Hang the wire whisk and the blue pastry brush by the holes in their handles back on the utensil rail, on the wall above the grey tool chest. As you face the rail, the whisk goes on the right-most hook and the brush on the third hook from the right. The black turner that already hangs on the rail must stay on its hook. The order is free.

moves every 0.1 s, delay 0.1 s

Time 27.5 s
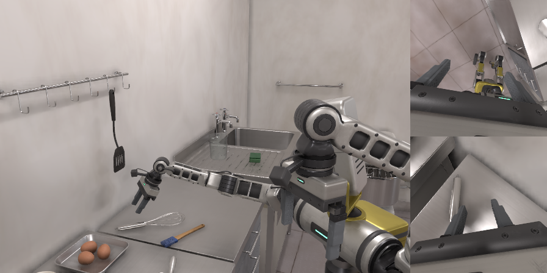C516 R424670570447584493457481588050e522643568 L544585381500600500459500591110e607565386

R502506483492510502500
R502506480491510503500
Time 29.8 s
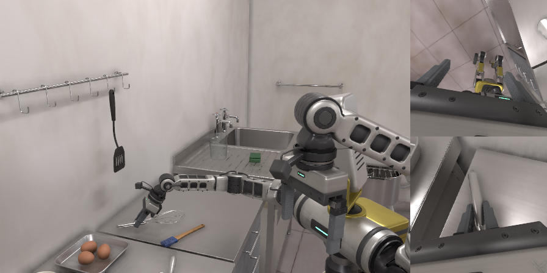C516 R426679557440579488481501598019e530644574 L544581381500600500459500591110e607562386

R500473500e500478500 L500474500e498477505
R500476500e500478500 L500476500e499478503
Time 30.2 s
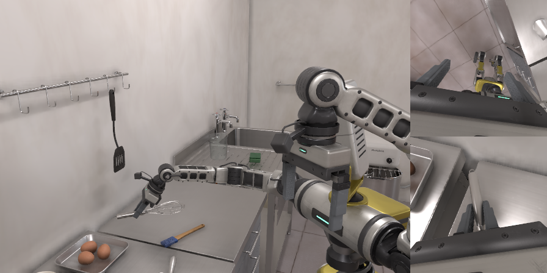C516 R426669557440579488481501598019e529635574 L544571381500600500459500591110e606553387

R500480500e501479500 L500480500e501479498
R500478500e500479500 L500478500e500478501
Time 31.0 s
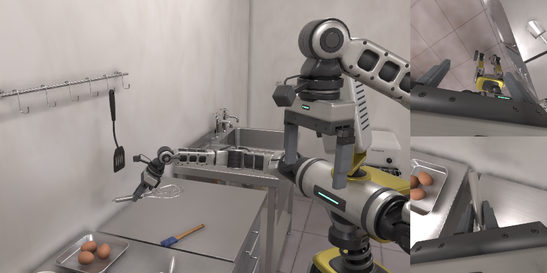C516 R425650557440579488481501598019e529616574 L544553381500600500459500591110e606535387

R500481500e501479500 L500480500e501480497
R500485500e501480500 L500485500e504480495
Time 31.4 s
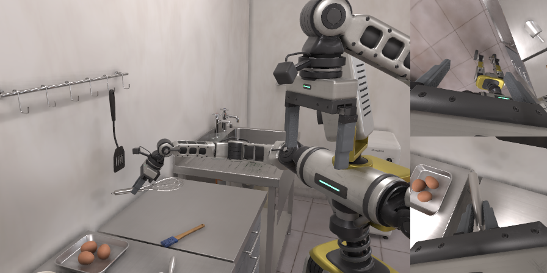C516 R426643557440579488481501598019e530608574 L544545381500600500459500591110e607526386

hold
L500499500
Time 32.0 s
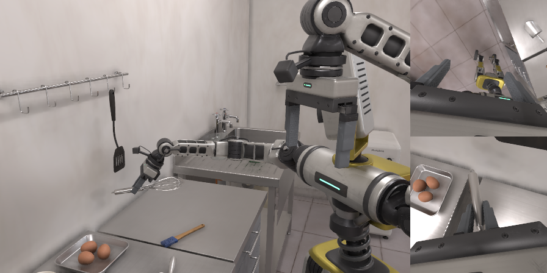C516 R426643557440579488482500598019e530607574 L544545381500600500459500591110e607525386

R522469507506509505500
R527461508508511505500
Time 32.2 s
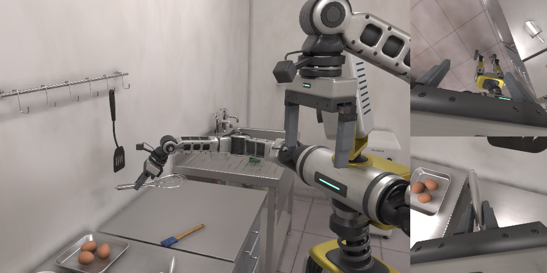C516 R429638558437577495487496599019e533602577 L544545381500600500459500591110e607525386

R528454509509512506500
R526450509509512506500
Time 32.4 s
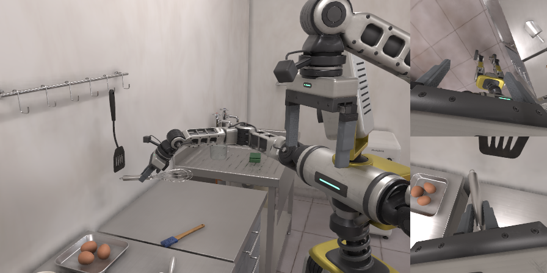C516 R435629560433574505496489599019e538593581 L544545381500600500459500591110e607525386

R522447510508512506500
R518444510507513506500
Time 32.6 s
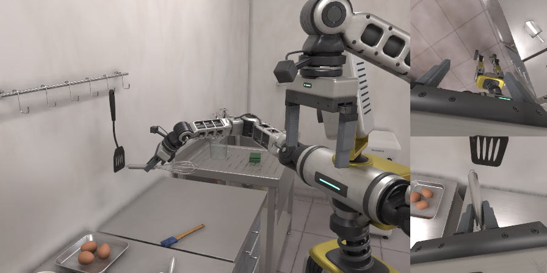C516 R441618562431570516506483598019e543584583 L544545381500600500459500591110e607525386

R515444511506512506500
R512443511505511506500
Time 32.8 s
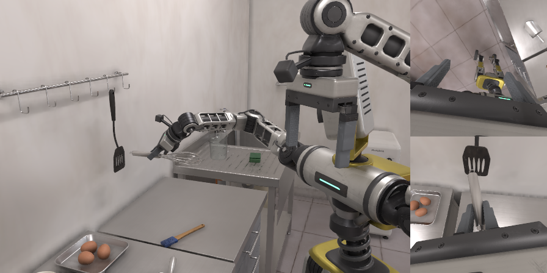C516 R444606564429566526516479596019e546580584 L544545381500600500459500591110e607525386

R508443511504510506500
R506444512502509505500e495490496
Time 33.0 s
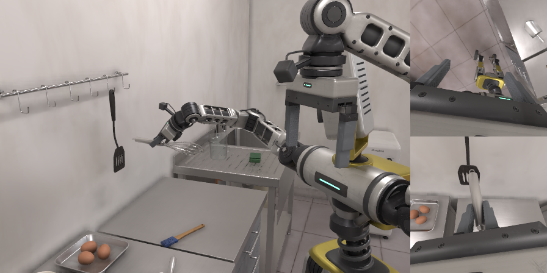C516 R447593567429562534524476594019e546580583 L544545381500600500459500591110e607525386

R503445513500507505500
R500441512498506505500
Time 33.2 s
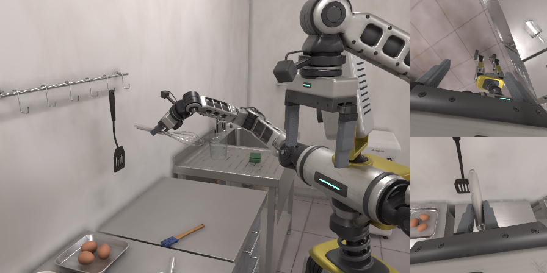C516 R448582570429559539531477592019e544579583 L544545381500600500459500591110e607525386

R498442513495504505500 L501500500
R496445513492502505500
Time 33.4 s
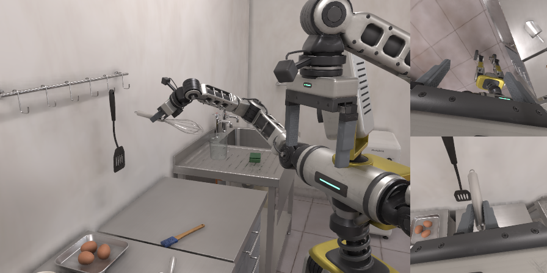C516 R447570572429557540535480591019e545569580 L544545381500600500459500591110e607525386

R495451514490501504500
R495457514489500503500
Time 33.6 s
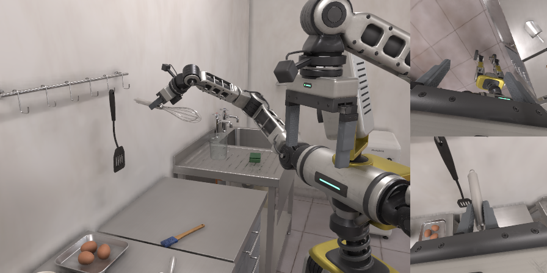C516 R446559575427558537537487592019e546562578 L544545381500600500459500591110e607525386

R496465512489499502500
R497471510490498502500
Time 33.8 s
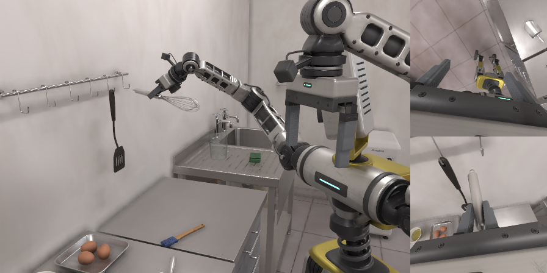C516 R445550578427560532537496593019e545557574 L544545381500600500459500591110e607525386

R497478509492498501500
R498484507494499501500
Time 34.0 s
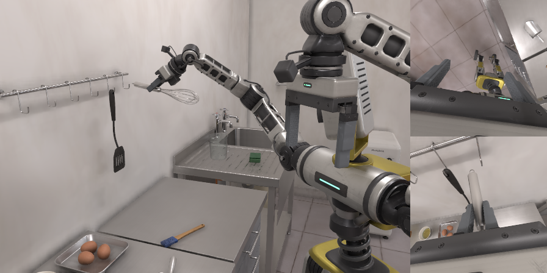C516 R445544580425561526535503594019e544553571 L544545381500600500459500591110e607525386

R499492503496500500500
R500497501
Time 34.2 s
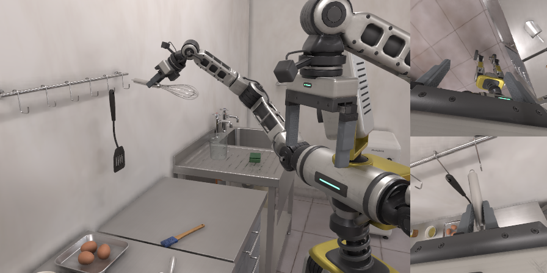C516 R444541581425562523535507594019e543551569 L544545381500600500459500591110e607525386

R500499501500500500500
R500500500
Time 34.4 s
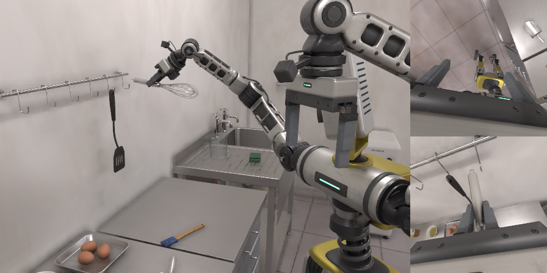C516 R444541581425563523535507594019e543550568 L544545381500600500459500591110e607525386

hold
R500501501
R496503507
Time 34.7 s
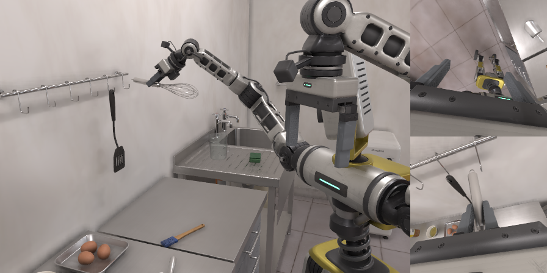C516 R444541581425562523535507594019e543551568 L544545381500600500459500591110e607525386

R492506512
R489508515501501500500
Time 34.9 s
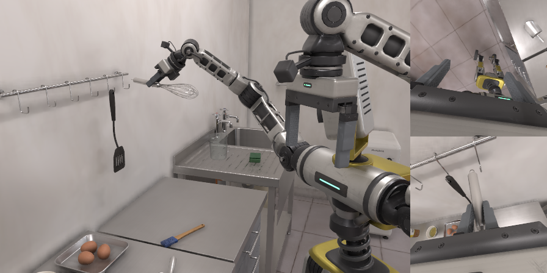C516 R444542582425562523535507594019e542551568 L544545381500600500459500591110e607525386

R489508515
R492508510
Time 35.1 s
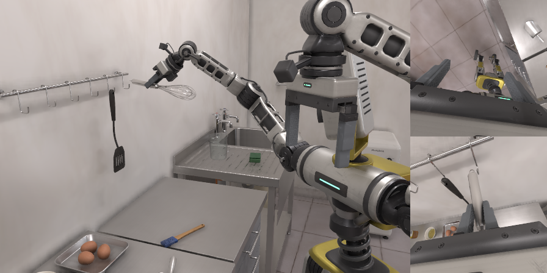C516 R441544585425562523535507593019e541551568 L544545381500600500459500591110e607525386

R496507505500500500500
R499506502
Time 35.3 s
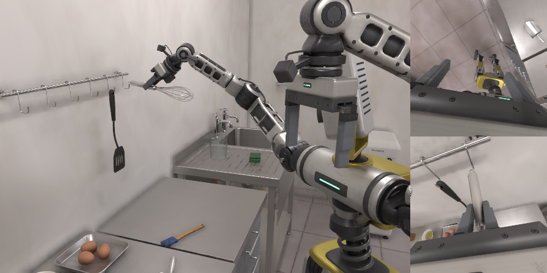C516 R439545588426562524535506593019e539552567 L544545381500600500459500591110e607525386

R500506501
R500507501500500501500
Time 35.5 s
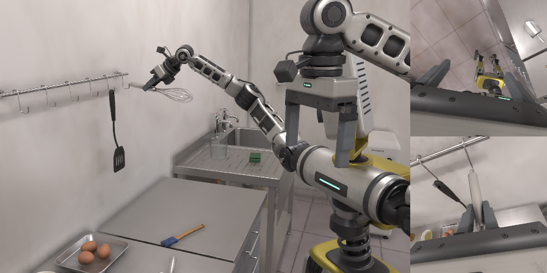C516 R439547588426562524535506593019e539553568 L544545381500600500459500591110e607525386

R499508501501499503500
R499509502501498507500
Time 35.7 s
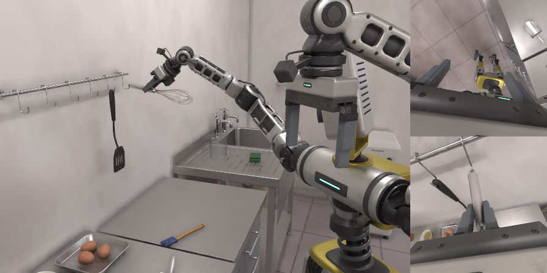C516 R439548588425562524535506593019e540554569 L544545381500600500459500591110e607525386

R498511503502497511500e510533524
R497514504502496515500
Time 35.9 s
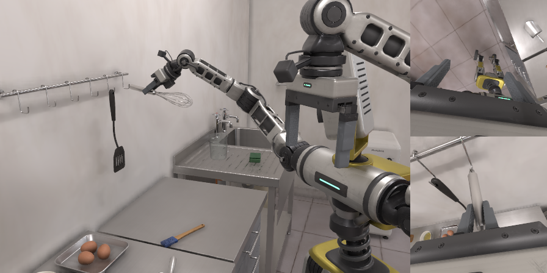C516 R438550589422558524534507594019e542557573 L544545381500600500459500591110e607525386

R496515504503496517500
R495514504503496518500
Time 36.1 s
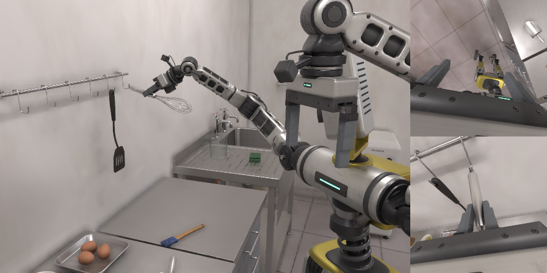C516 R438553590416549522530509595019e543567579 L544545381500600500459500591110e607525386

R494512503503496518500
R493511502503495517500
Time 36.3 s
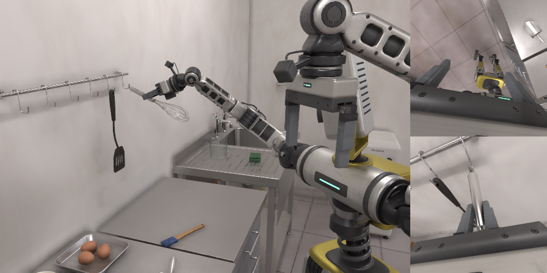C516 R437556590409536520526511596019e542582582 L544545381500600500459500591110e607525386

R492510502503495517500
R491511504503496517500
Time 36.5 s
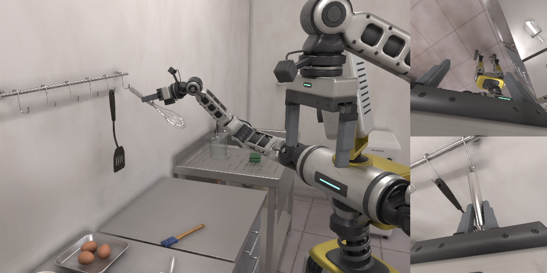C516 R435558590404523517520512597019e536599580 L544545381500600500459500591110e607525386

R491511505503496518500
R491509505503495518500
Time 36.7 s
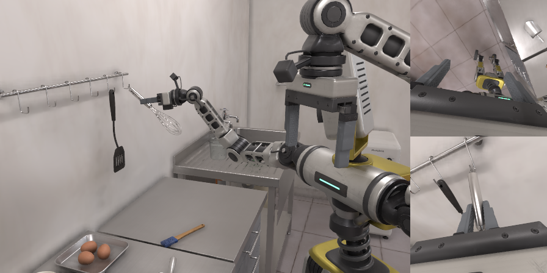C516 R433560591402510515516513598019e532610575 L544545381500600500459500591110e607525386

R490508504503495518500
R489507504503496518500
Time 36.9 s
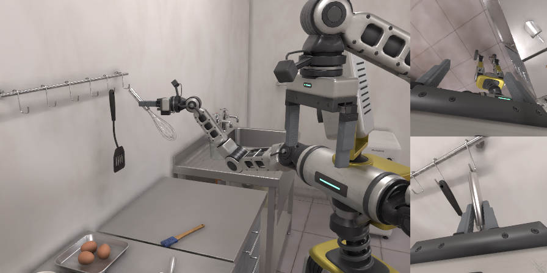C516 R431562592401497511510513599019e531618571 L544545381500600500459500591110e607525386

R489507504503496518500
R489506503503495517500
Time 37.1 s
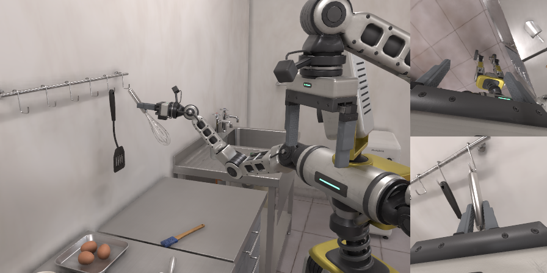C516 R429563593402483508506512599019e530623569 L544545381500600500459500591110e607525386

R489505504503496516500
R489505505503497515500
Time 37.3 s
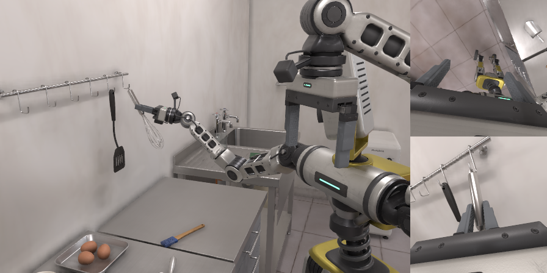C516 R426565593405470504501510599019e530625567 L544545381500600500459500591110e607525386

R489504505503496515500
R488503505502496515500
